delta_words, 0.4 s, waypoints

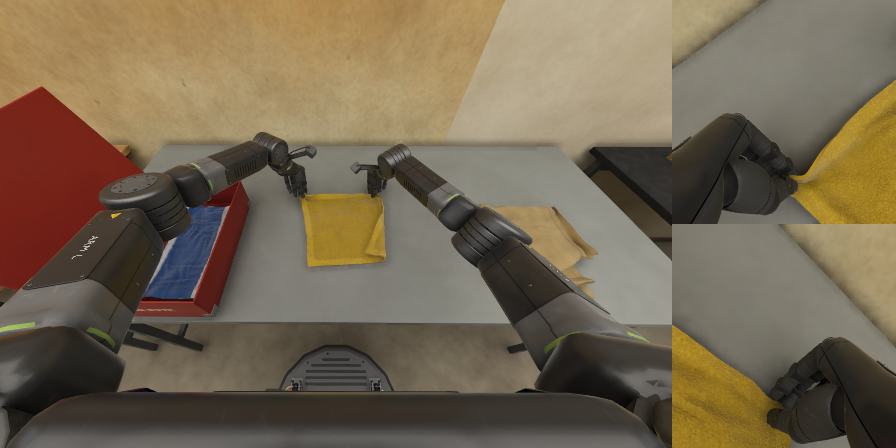R 133 584 586, 1 100 -8, -12 8 99, 7, tips 15 35 126, 21 57 127, 4 56 127, -13 54 122, -28 53 110. L -115 558 551, 16 95 -28, -10 -27 -96, 0, tips 15 -43 124, 21 -51 126, 4 -49 126, -13 -47 122, -28 -49 109. Base. Head 0 52. Camera 601, 0 80 60, 100 0 0

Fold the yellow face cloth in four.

R right 1 down 6 near 4 tipnear 1 close 7t503528489i498481493m501491496r500493500l501496500 L right 0 tipaway 0t506461476i497525487m501512492r500500500l500500500 B500500500 E500500
